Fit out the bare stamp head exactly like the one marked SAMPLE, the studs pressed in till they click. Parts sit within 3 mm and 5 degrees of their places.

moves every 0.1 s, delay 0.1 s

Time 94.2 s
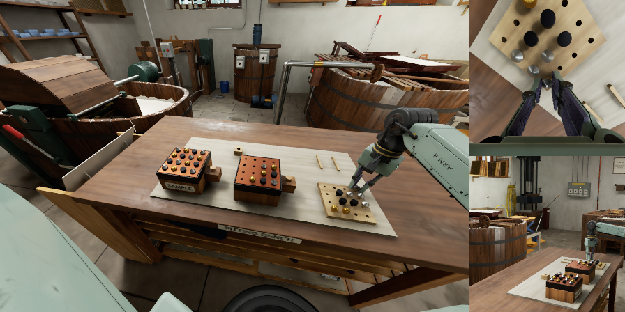C539 R608607339500600500442500582018e597561251

R497463500
R493454502
R480458505
R465469508
R454479511
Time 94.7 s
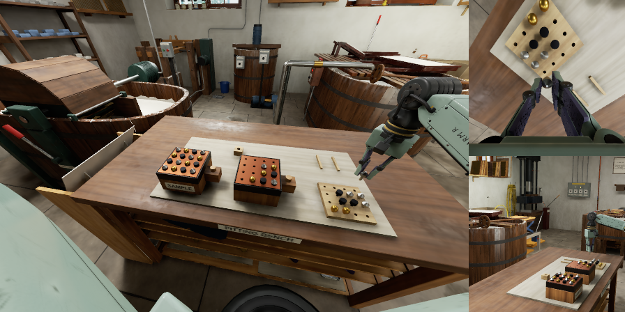C539 R604589340500600501442500582018e594552253

R449485512
R448489512
R448490512
R447492513
R447494513
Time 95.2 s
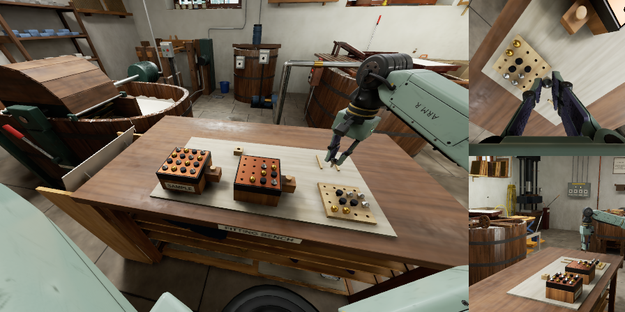C539 R577580346501600500442500582018e590545260

R446496513
R447499512e488489522
R445501513
R448502512
R459502510
